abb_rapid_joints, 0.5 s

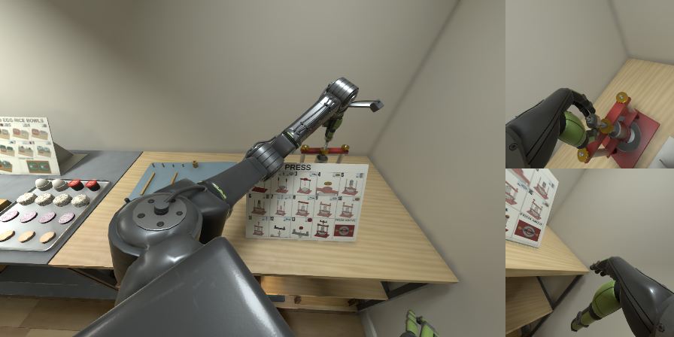R joints 26 47 -90 129 -47 -86 96, 368 -134 71, 58 0 -81, 81 -2 58, 96, tips 15 -12 123, 21 106 124, 4 106 125, -13 107 122, -28 104 102. L joints 69 21 -23 61 14 -92 32, 679 331 284, 0 0 -100, -88 -48 0, 28, tips 14 -26 124, 24 -68 124, 6 -70 126, -11 -43 56, -22 -42 51. Torso joints 452. Base. Head 51 43. Camera 75 65 647, 46 57 -68, 78 -63 0
T_ROB_R: MoveAbsJ [26.3,46.5,-90.3,129.2,-46.9,-85.8,96.1], vmax, fine, tool0;
T_ROB_R: g_MoveTo 96.0;
T_ROB_R: Set_thumb [14.9,-12.1,123.0];
T_ROB_R: Set_index [21.1,105.7,124.2];
T_ROB_R: Set_middle [3.9,106.4,125.3];
T_ROB_R: Set_ring [-12.6,106.7,121.6];
T_ROB_R: Set_little [-28.1,104.4,102.2];
T_ROB_L: MoveAbsJ [68.6,21.3,-23.4,61.0,13.5,-91.9,31.6], vmax, fine, tool0;
T_ROB_L: g_MoveTo 27.6;
T_ROB_L: Set_thumb [14.0,-26.4,123.9];
T_ROB_L: Set_index [23.9,-67.6,124.5];
T_ROB_L: Set_middle [6.2,-70.4,125.7];
T_ROB_L: Set_ring [-10.5,-43.3,55.6];
T_ROB_L: Set_little [-22.2,-42.1,50.9];
Set_torso [451.7];
Set_base [0.0,0.0,0.0];
Set_head [51.3,42.5];

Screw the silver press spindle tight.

T_ROB_R: MoveAbsJ [26.2,46.5,-90.3,129.3,-47.0,-85.9,96.0], vmax, fine, tool0;
T_ROB_R: Set_thumb [14.9,-12.0,123.1];
T_ROB_R: Set_index [21.1,105.6,124.3];
T_ROB_L: MoveAbsJ [71.0,17.4,-24.3,56.0,4.4,-96.0,44.3], vmax, fine, tool0;
T_ROB_L: g_MoveTo 7.3;
T_ROB_L: Set_thumb [16.8,-43.3,118.9];
T_ROB_L: Set_index [22.7,-61.1,123.1];
T_ROB_L: Set_middle [6.1,-60.2,122.2];
T_ROB_L: Set_ring [-9.6,-40.3,60.9];
T_ROB_L: Set_little [-20.4,-40.2,55.7];
Set_base [-0.1,0.0,0.0];
Set_head [51.1,42.4];
